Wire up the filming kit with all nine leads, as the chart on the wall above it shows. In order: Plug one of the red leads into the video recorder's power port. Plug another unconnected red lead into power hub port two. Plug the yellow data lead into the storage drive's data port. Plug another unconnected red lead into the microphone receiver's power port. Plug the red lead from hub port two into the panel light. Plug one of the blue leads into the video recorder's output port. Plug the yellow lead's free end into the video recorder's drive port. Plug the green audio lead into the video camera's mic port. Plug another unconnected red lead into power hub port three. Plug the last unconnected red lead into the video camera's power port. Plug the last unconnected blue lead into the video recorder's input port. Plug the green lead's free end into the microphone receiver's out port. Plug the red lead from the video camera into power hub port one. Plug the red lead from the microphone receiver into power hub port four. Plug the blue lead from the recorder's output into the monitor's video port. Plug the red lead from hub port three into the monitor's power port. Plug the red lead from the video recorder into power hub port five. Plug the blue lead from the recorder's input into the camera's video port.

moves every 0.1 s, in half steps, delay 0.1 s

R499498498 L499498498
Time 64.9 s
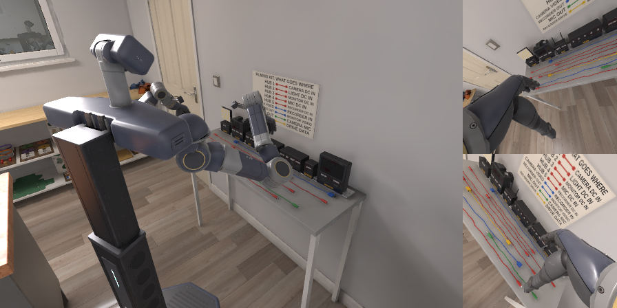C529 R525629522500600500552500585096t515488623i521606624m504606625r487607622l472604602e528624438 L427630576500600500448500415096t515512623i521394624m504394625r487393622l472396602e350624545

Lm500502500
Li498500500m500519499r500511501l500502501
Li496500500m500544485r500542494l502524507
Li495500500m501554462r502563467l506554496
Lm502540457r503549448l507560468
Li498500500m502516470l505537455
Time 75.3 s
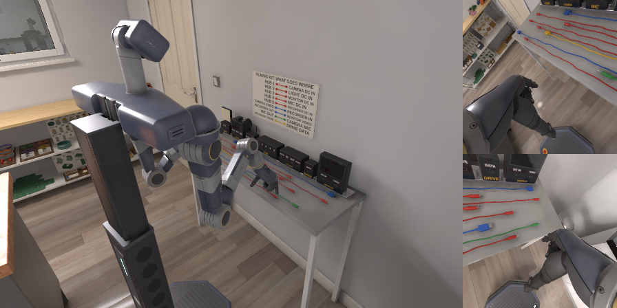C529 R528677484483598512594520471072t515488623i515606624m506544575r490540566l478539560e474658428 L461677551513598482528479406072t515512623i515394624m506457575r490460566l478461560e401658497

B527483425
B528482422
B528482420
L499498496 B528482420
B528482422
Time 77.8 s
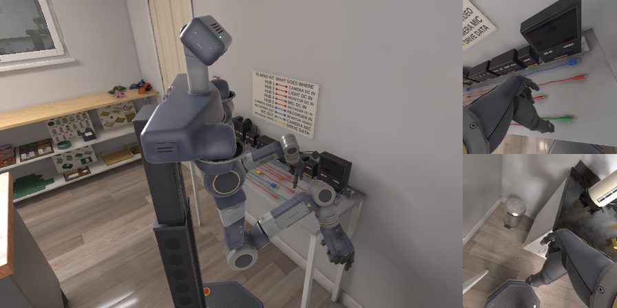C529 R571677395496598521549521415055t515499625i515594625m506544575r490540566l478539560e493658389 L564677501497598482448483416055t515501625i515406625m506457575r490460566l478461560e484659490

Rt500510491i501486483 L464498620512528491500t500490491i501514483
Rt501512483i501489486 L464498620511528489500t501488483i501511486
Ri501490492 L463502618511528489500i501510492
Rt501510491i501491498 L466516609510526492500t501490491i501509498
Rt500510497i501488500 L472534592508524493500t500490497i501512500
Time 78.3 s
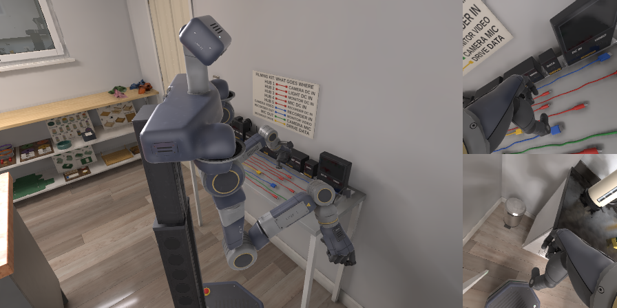C529 R571677395496598521549521415028t517516608i517573608m506544575r490540566l478539560e493658389 L555677534502600492427495432028t517484608i517427608m506457575r490460566l478461560e472658488

Rt501511499i501495500 L481556558506516493500t501489499i501505500
Rt501509500i501495500 L489574528t501491500i501505500
Ri500496500 L495574508502502499500i500504500
Rt500504500i500499500 L496562500t500496500i500501500
Rt500503497i501492496m500500499r500500499l501500499 L499538496t500497497i501508496m500500498r500500499l501500499
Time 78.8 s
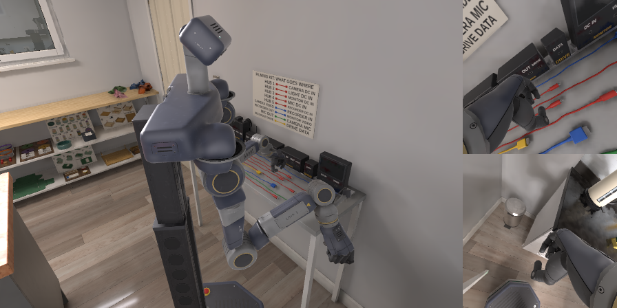C529 R571677395496598521549520415009t518530607i518563608m506544574r490540566l478539560e493658389 L551694546504600494421500439009t518470607i518437608m506457575r490460566l478461560e469658486

Rt500499500i500499500m501500500r500499500 L499516498t500501500i500501500m500500499r499500500l501500500
Rt500502499i500496499m500500499r500500499 Lt500498499i501504499r500500499l500500499
Rt501511495i502490495m500500497r500500497l500500498 L497500499t501489495i502510495m500500498r500500497l500500498
Rt500501501i500502501m500500501r500501500l500500501 Lt500499501i500498501m500500501r500500501l500501500
Rt500497502m500500502r500500501l500500501 Lr500500501l500500501
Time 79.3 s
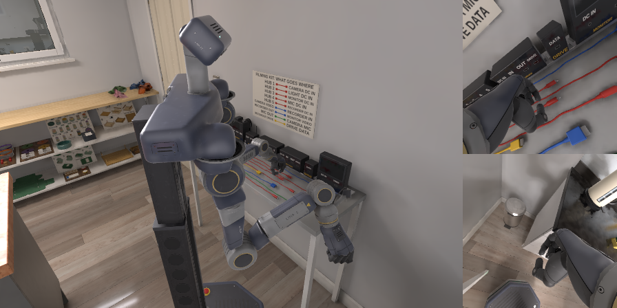C529 R571677395496598521549520415000t518537603i519554604m506544572r490540564l479539558e493658389 L551698545504600495421500439000t518463603i520446604m506457572r490460564l479461558e468658485

hold
hold
L499500498t500501500
hold
L499498498
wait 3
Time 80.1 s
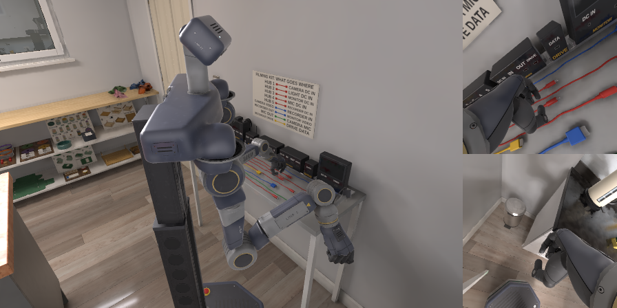C529 R571677395496598521549520415006t518532606i518562608m506544575r490540566l479539560e493658389 L552698545504600495421500439006t518468607i518438608m506457574r490460566l478461560e468658485

L502504493
L506508487
L504516488
L502524493500498500500
L501526497
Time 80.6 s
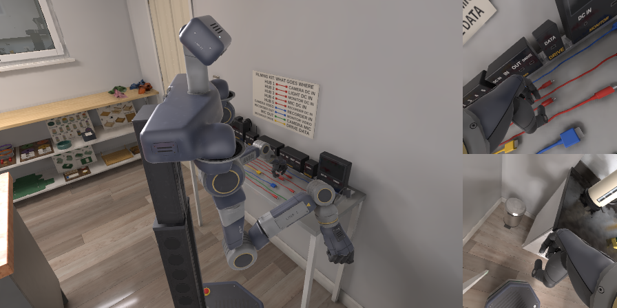C529 R571677395496598521549520415006t518532606i518562608m506544575r490540566l479539560e493658389 L553701543504600495421500439006t518468607i518438608m506457574r490460566l478461560e467657485

L499522498
L497516499
L497508499t500496500i500504500
Lt500495500i500504501
Li500504501
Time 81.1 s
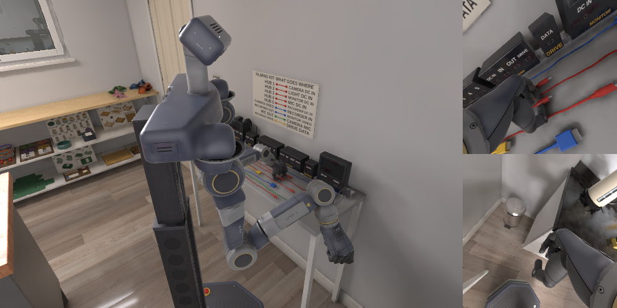C529 R571677395496598521549520415006t518532606i518562608m506544575r490540566l479539560e493658389 L553705543505600495421501439003t518466607i518439608m506457574r490460566l478461560e466657485

Li500499500
Lt500503499i500501499
Lt501491494i502512494m500500498r500500499l501500499
Lt503480486i505522486m500500497r500500497l501500497
Lt504473479i506527479m500500497
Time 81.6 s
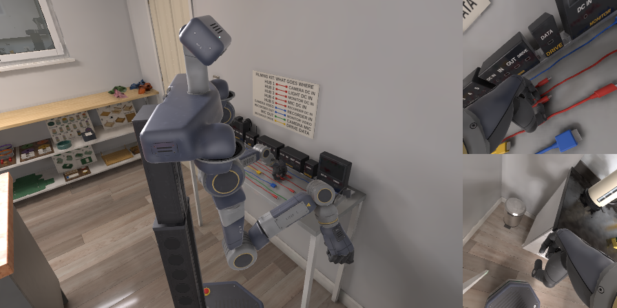C529 R571677395496598521549520415006t518532606i518562608m506544575r490540566l479539560e493658389 L553705543505600495421501438000t518464605i518441607m506457573r490460565l479461559e466657485

Lt504473479m500500497r500500497l501500497
Lt504473479i507526479m500500497r500500497
Li506527478m500500497l501500498
Lt504473479i507528478m500500497r500500497l500500498
hold
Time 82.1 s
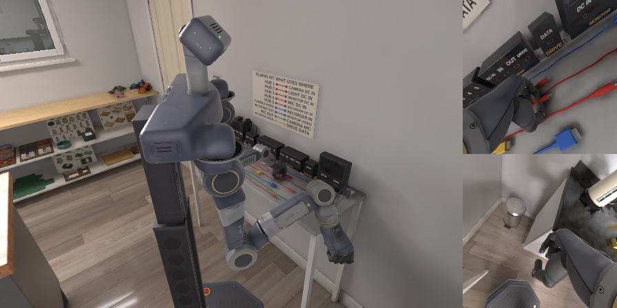C529 R571677395496598521549520415006t518532606i518562608m506544575r490540566l479539560e493658389 L553705543505600495421500439000t519461605i519442607m506457568r490460561l479461555e466657485

Lt504473478i507529477m500500497r500499497l500500498
L496490501500500500500
L493474505
L478448521500494500500t504473477m500499498r499499498l500499499
L462428540500486500500
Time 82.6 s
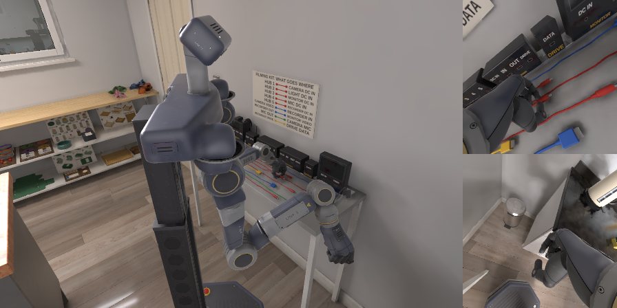C529 R571677395496598521549520415006t518532606i518562608m506544575r490540566l479539560e493658389 L552701544504600495421500438000t518461605i518442608m506457565r490459558l479461553e466657485

L443428560498468501500
L432442570497448503500i507529476m500499499r500498499l500499499
L445468557497436503500
L464488535496430501500
L484496515496428501500
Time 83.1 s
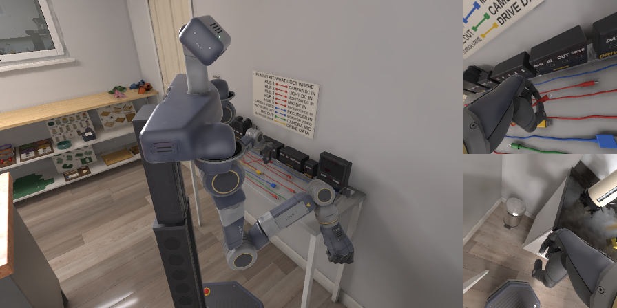C529 R571677395496598521549520415006t518532606i518562608m506544575r490540566l479539560e493658389 L538687559506600494454498411000t518461605i518442608m506455562r490457556l478459551e470658485

L496498501499426503500
L499498496499426503500
L499500496496428501500
L501500497496428500500
L501500497497428499500
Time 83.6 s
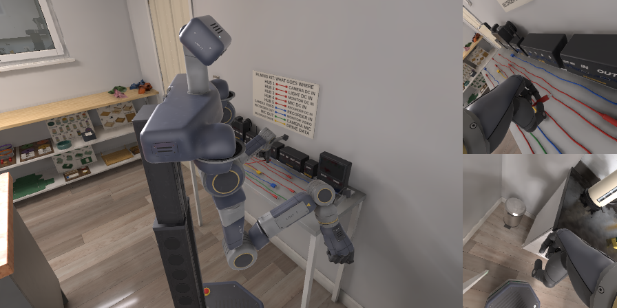C529 R571677395496598521549520415006t518532606i518562608m506544575r490540566l479539560e493658389 L537687560509600496529494404000t518461605i519442608m506455562r490457556l478459551e481659489

L500498496497438499500
L499498496497452499500
L497500499498472501500
L497500499498488501500
hold
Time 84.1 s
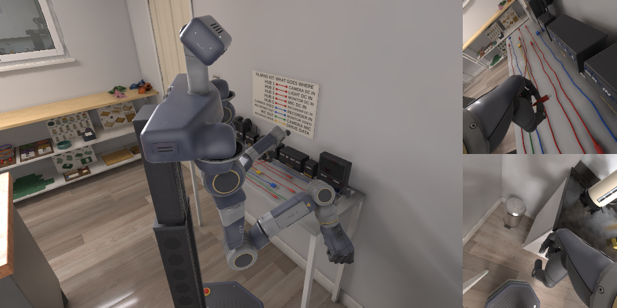C529 R571677395496598521549520415006t518532606i518562608m506544575r490540566l479539560e493658389 L537687559511599499562492422000t518461605i519442608m506455562r490457556l478459551e490658492

hold
L508504504502500499500
L516510509
L530518519503500497500
L544524526504498494500
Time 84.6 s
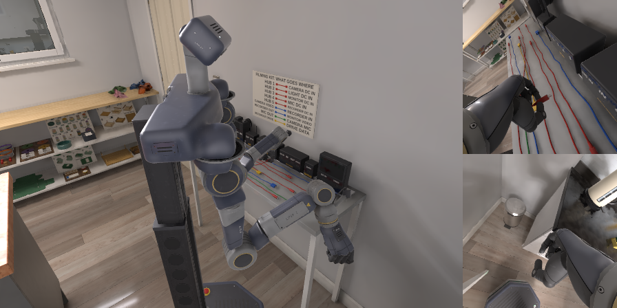C529 R571677395496598521549520415006t518532606i518562608m506544575r490540566l479539560e493658389 L541689562512599500563492423000t518461605i519442608m506455562r490457556l478459551e493658493

L550524530504498494500
L548516531
L543508529501500497500
L538502526
L525498521
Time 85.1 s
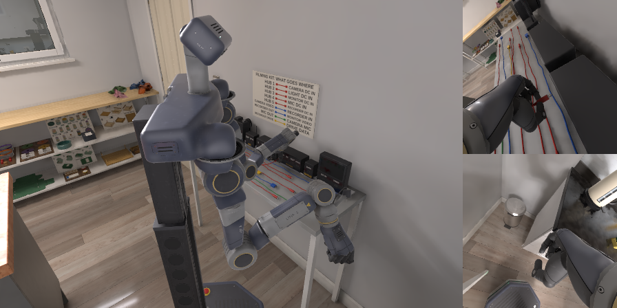C529 R571677395496598521549520415006t518532606i518562608m506544575r490540566l479539560e493658389 L553694570514599501563492423000t518461605i519442608m506455562r490457556l478459551e503655496

L515496511502500499500
L511498507503498497500
L514498508503496497500
L514496510503494497500
L517496511505494496500
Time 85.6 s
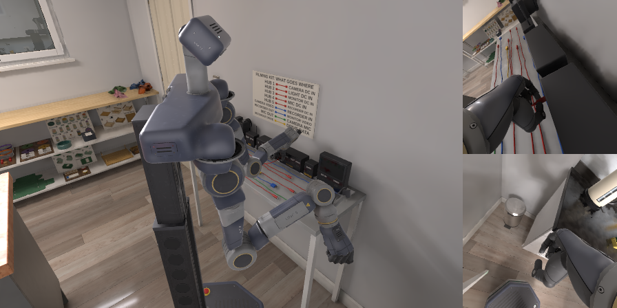C529 R571676395496598521549520415006t518532606i518562608m506544575r490540566l479539560e493658389 L557694573515599503565492425000t517460605i518441608m506455562r490457556l478459551e508653499

L519498512503496497500
L520496514503498497500
L518496515
L516496509
hold
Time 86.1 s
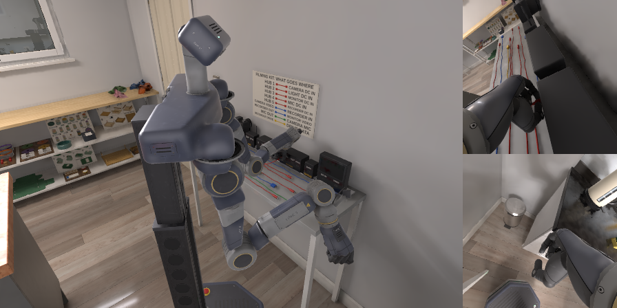C529 R571677394496598521549521415006t518532606i518562608m506544575r490540566l479539560e493658389 L558694574516599505568493427000t514460604i518440608m506455562r490457556l478459551e510652500

hold
hold
L508496504
L500498500
L495500498499502498500
L490502495t506479485i506525483
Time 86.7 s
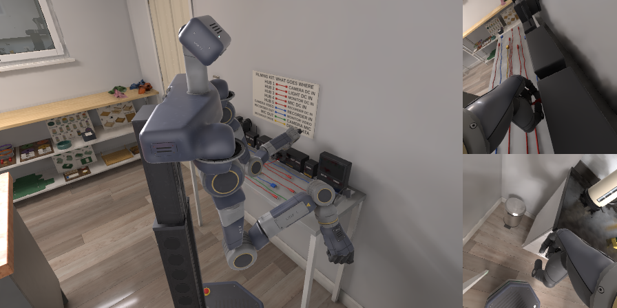C529 R571677395496598521549520415006t518532606i518562608m506544575r490540566l479539560e493658389 L558694574517598506567493427000t515460605i518440608m506455562r490457556l478459551e509653499

L490502495t502492496i502510496
Lt499500500i500499500
Lt499501499i500497500
L494500496t499502499i499496500
Lt499504500i499496500
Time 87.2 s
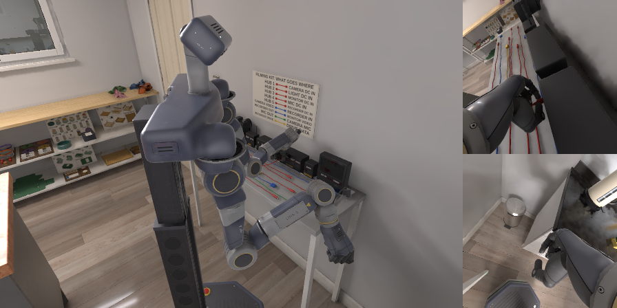C529 R571677395496598521549520415006t518532606i518562608m506544575r490540566l479539560e493658389 L557694574517598505567492426000t515462605i518438609m506455562r490457556l478459551e508653499

Lt499503500
Lt500504500i500500499m500501502r500501502l500500501
Lt501503501i500502499m500501507r500502504l500501503
L497490497t502503501m500502507r500503505
L492482495t502501501m500501507r500501506l501501505
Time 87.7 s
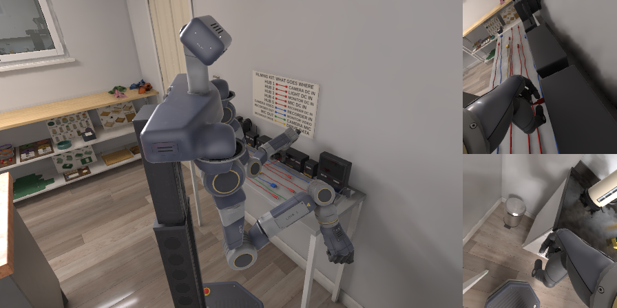C529 R571677395496598521549520415006t518532606i518562608m506544575r490540566l479539560e493658389 L557694573517598505567492426005t515467605i518437608m506456567r490459559l478460553e508653498

L480472486t502501501m500500505
L468464478m500500502r500500504
L463470471500506500500m500500502l500500502
L467484468501514502500m500500502r500500502
L484494470501532502500r500500501
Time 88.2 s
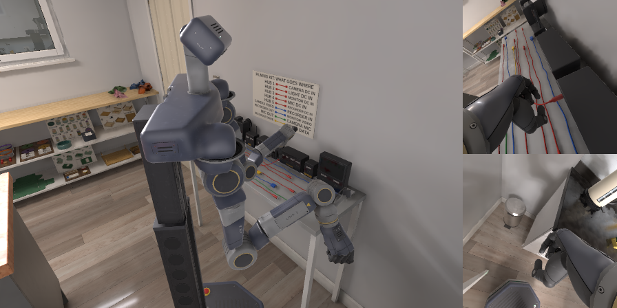C529 R571677395496598521549520415006t518532606i518562608m506544575r490540566l479539560e493658389 L550687568517598505565492424006t517468606i518437608m506457573r490460565l478460558e502656496

L505498473500552504500l500500501
L515498473500564504500
L520498473501570504500
L520498473503572503500l501501501
L522498473503572503500
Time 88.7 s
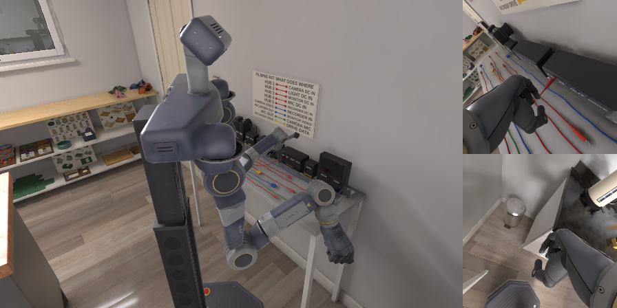C529 R571677395496598521549520415006t518532606i518562608m506544575r490540566l479539560e493658389 L553687560514599497516495401006t517468607i518437608m506457574r490460566l478460559e490658492

L522500473503574503500
L521500471505574502500
L521498471505572502500
L520500473505572502500
L519510476504568500500
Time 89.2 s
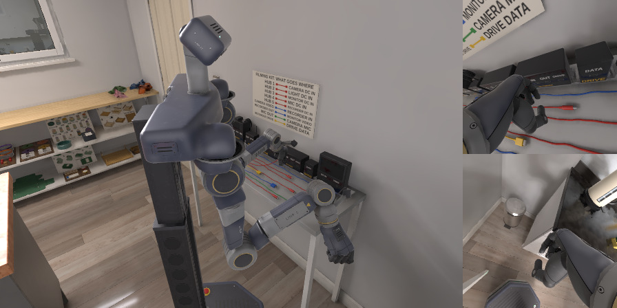C529 R571677395496598521549520415006t518532606i518562608m506544575r490540566l479539560e493658389 L559687553507600494449498414006t517468607i518437608m506457574r490460566l479461560e481659490

L517522477504560499500
L511528483502542499500
L505528490502522499500
L502518495502510499500
hold
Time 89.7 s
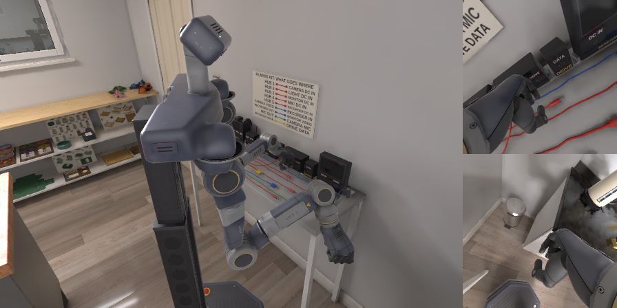C529 R571677395496598521549520415006t518532606i518562608m506544575r490540566l479539560e493658389 L563693548504600494420500441006t517468607i518437608m506457574r490460566l479461560e480659489

hold
hold
L504504494500498500500
L508514488500496500500
L507528491
L504540494500498500500
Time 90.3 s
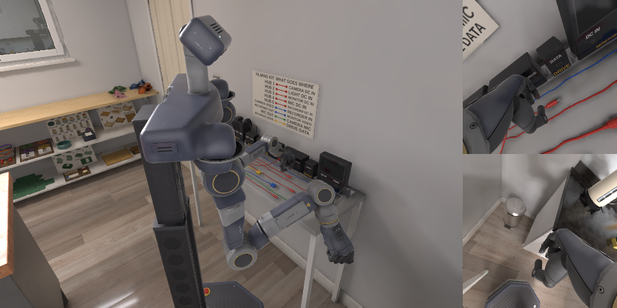C529 R571677395496598521549520415006t518532606i518562608m506544575r490540566l479539560e493658389 L564695547504600494420500440006t517468607i518437608m506457574r490460566l479461560e480659489

L500542496
L497538499
L497526499
L497512499
L497504499
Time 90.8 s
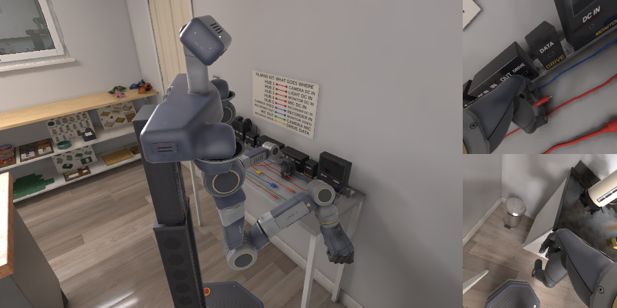C529 R571677395496598521549520415006t518532606i518562608m506544575r490540566l479539560e493658389 L565705546504600494420500439006t517468607i518437608m506457574r490460566l479461560e479659489

hold
Li500501500
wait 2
L497502499
L497500499t501496500i501504500
Lt500495500
Li500505500
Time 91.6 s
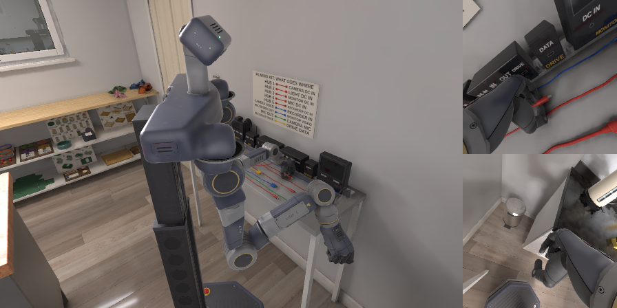C529 R571677395496598521549520415006t518532606i518562608m506544575r490540566l479539560e493658389 L565705546504600494420500439005t517468606i518439608m506457574r490460566l479461560e478659489

Li500502500
Lt502491494i502510494m500500499r500500499l500499499
Lt503479486i505520486m500500497r500500497l500500497
Lt505472478i507527478
Li506526479m500500497r500500497l501500497
